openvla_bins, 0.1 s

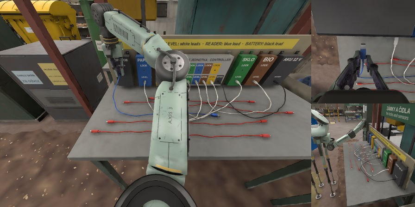R -200 -175 581, 0 69 72, 100 -2 2, 14. Base. Head 0 42. Camera 409, 0 -74 -67

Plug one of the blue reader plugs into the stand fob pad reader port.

128 127 130 128 128 128 1 128 128 128 128 128
